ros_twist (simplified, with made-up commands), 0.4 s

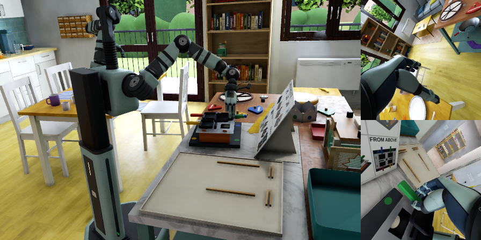R 350 -546 1003, -2 2 -100, -84 -55 1, 13, tips 13 24 104, 20 49 106, 5 50 106, -9 35 47. L 346 423 1201, 0 0 -100, -100 0 0, 81, tips 13 10 103, 18 -89 104, 3 -89 105, -11 -90 102. Base. Camera -741 -1392 1518, 62 70 -36, 73 -68 -5

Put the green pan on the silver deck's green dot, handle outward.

right_twist: {linear: {x: 0.085, y: 0.018, z: -0.063}, angular: {x: 0.01, y: -0.01, z: 0.05}}
right_gripper: {position: 0.000}
right_thumb: {thumb_x: 0.000, thumb_y: 0.000, thumb_z: 0.000}
right_index: {index_x: 0.000, index_y: 0.000, index_z: 0.000}
right_middle: {middle_x: 0.000, middle_y: 0.000, middle_z: 0.000}
right_ring: {ring_x: 0.000, ring_y: 0.000, ring_z: 0.000}
left_twist: {linear: {x: 0.000, y: 0.000, z: 0.000}, angular: {x: 0.00, y: 0.00, z: 0.00}}
left_gripper: {position: 0.081}
left_thumb: {thumb_x: 0.000, thumb_y: 0.000, thumb_z: 0.000}
left_index: {index_x: 0.000, index_y: 0.000, index_z: 0.000}
left_middle: {middle_x: 0.000, middle_y: 0.000, middle_z: 0.000}
left_ring: {ring_x: 0.000, ring_y: 0.000, ring_z: 0.000}
cmd_vel: {linear: {x: 0.000, y: 0.000}, angular: {z: 0.000}}
